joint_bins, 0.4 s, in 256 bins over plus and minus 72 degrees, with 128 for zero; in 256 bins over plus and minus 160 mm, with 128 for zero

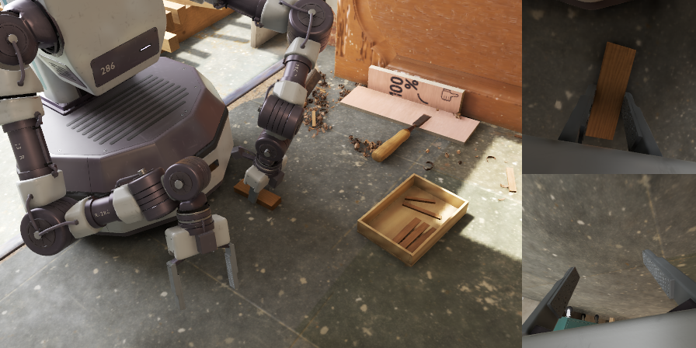R joints 20 22 -36 111 2 -110 46, 505 -215 103, 34 -34 -88, 31 92 -24, 104. L joints 72 20 -112 93 -68 1 163, 348 113 9, -34 0 -94, 0 100 0, 39. Torso joints 17. Camera 980 -510 862, -52 54 -66, 77 63 -10

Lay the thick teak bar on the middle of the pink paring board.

128 128 128 128 128 128 128 255 136 131 129 138 123 132 130 73 127
